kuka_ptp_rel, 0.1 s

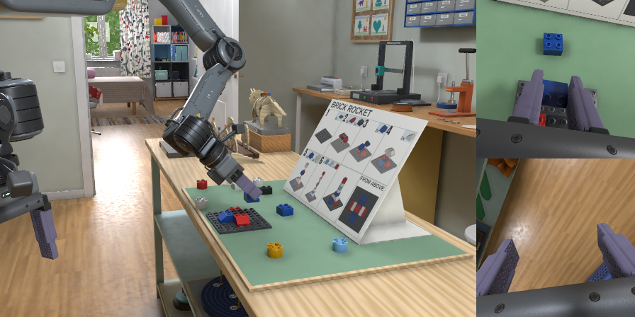R joints 20 -2 8 75 44 -92 116, 533 -311 934, 7 10 -99, 22 -97 -8, 94. L joints 30 33 -95 86 71 -94 -105, 403 296 881, 34 62 -71, 88 -48 0, 30. Torso joints 611. Base. Camera 1183 -525 1235, -69 68 -23, 70 71 0

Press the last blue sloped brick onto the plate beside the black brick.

R: PTP_REL {A1 0.09, A2 0.00, A3 -0.05, A4 -0.04, A5 0.01, A6 -0.03, A7 0.04}
L: PTP_REL {A1 -1.83, A2 -1.21, A3 3.13, A4 -1.82, A5 -2.07, A6 1.58, A7 0.04}
L: GRIP(0.2)
